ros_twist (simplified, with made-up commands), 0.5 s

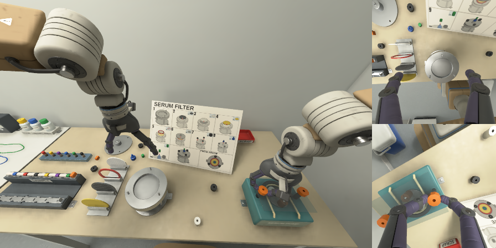R 304 -246 123, 0 0 -100, 48 88 0, 20, tips 0 -18 146, 0 19 146. L 362 190 230, 0 0 -100, 0 -100 0, 126, tips 0 75 146, 0 -74 147. Base. Camera 109 3 554, 78 4 -63, 4 -100 0

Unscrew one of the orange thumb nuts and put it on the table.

right_twist: {linear: {x: 0.000, y: 0.001, z: 0.000}, angular: {x: 0.00, y: -0.01, z: 2.11}}
right_gripper: {position: 0.006}
right_thumb: {thumb_x: 0.000, thumb_y: 0.000, thumb_z: 0.000}
right_index: {index_x: 0.000, index_y: 0.000, index_z: 0.000}
left_twist: {linear: {x: 0.000, y: -0.001, z: 0.000}, angular: {x: 0.00, y: 0.00, z: 0.00}}
left_gripper: {position: 0.126}
left_thumb: {thumb_x: 0.000, thumb_y: 0.000, thumb_z: 0.000}
left_index: {index_x: 0.000, index_y: 0.000, index_z: 0.000}
cmd_vel: {linear: {x: 0.000, y: 0.000}, angular: {z: 0.000}}
